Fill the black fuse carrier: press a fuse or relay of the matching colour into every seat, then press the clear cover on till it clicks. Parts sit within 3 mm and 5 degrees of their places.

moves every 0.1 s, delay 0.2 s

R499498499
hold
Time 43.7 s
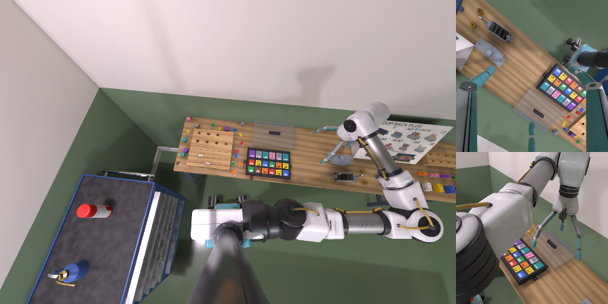C569 R630705335500600500400500499175t500404700i583548700m417548700e644646245

hold
R498499499
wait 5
R497499499
R489503501500502500500t500506500i495497500m505497500
R478509505500504500500t500512500i490494500m510494500
R461519510500507500500t500512500i490494500m510494500
R445528515500509500500t500511500i491495500m509495500
R433535518500512500500t500511500i490495500m510495500
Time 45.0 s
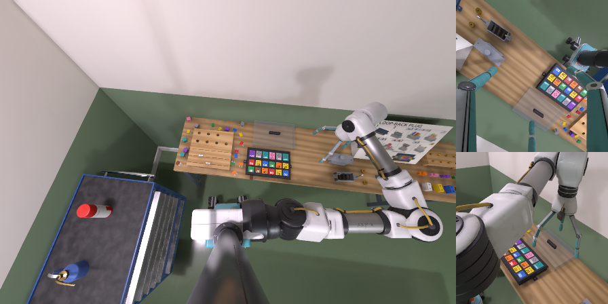C569 R628706335500600500400500500165t500411700i577544700m423544700e644647246

R426538519500513500500t500511500i491495500m509495500
R424539520500513500500t500511500i491495500m509495500
R424539520500513500500t500511500i491494500m509494500
R424539520501514500500t500511500i491494500m509494500
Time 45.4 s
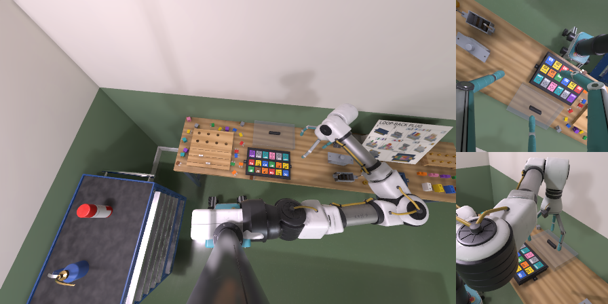C569 R609716341500600500401500512135t500427700i564537700m436537700e644653258

R424539520501514500500t500511500i490494500m510494500e480538555
R423539519501514500500t500511500i490495500m510495500e475539555
R424539519501513500500t500511500i490495500m510495500e469540555
R426538519501513501500t500512500i490494500m510494500e464541552
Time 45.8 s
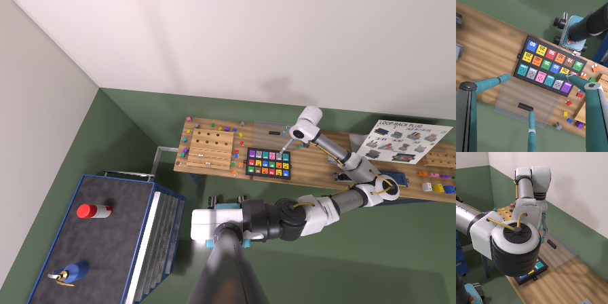C569 R584730348501600500404501527107t500441700i553530700m447530700e639666276

R430537518500513501500t500512500i490494500m510494500e462539547
R442530515500511501500t500512500i490494500m510494500e467531537
R456522511501508500500t500512500i489494500m511494500
R474512506t500511500i489494500m511494500
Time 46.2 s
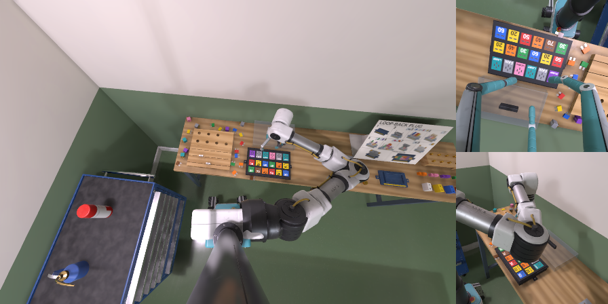C569 R561743355500600500409500541077t500457700i540523700m460523700e628680295

Rt500506500i495497500m505497500
Rt500503500i495497500m505497500
Rt500505499i495497499m505497499
Rt500510498i488493497m512493497
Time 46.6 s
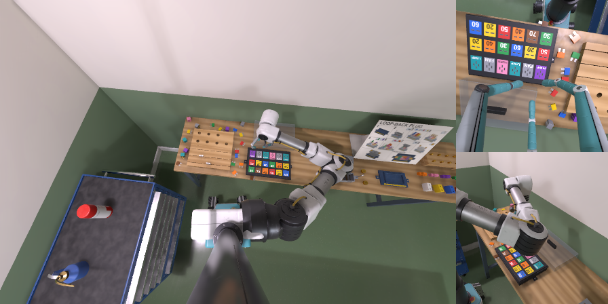C569 R550748358501600500412501548049t500471700i527516700m473516700e622685302

Rt500499500i499499500m501500500
hold
hold
R498497498t500499500i502501500m498501500
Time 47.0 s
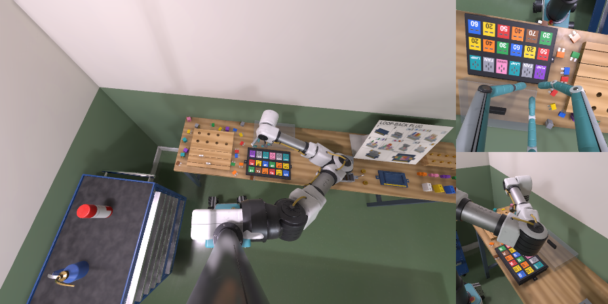C569 R550748358500600500412500548032t500478699i519511698m481511698e622686302

hold
hold
hold
hold
